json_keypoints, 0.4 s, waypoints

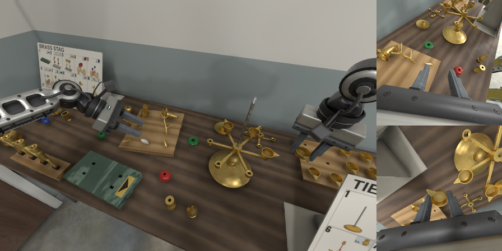R 402 -259 188, 1 -1 -100, 52 86 0, 33. L 453 226 158, 14 -74 -66, -98 -19 0, 42. Base. Head 8 45. Camera 120 11 529, 70 10 -71, 14 -99 0
{"right": {"points": [401.6, -258.6, 308.1, 388.5, -282.1, 188.2, 416.1, -236.4, 188.1]}, "left": {"points": [435.3, 315.0, 236.9, 422.3, 220.3, 158.1, 482.8, 231.8, 158.4]}, "base": [0.0, 0.0, 0.000], "head": [0.139, 0.787]}

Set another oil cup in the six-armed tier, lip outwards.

{"right": {"points": [368.3, -163.1, 298.1, 365.1, -172.8, 178.1, 371.6, -153.9, 178.1]}, "left": {"points": [435.5, 315.0, 236.7, 422.5, 220.3, 157.9, 483.0, 231.8, 158.1]}}
